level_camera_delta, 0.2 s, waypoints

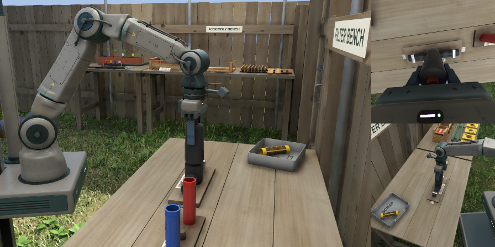R 27 319 984, 0 100 0, -30 0 -95, 55. Camera 479, 0 27 96, 100 0 0

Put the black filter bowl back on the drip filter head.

R500505500501500500490
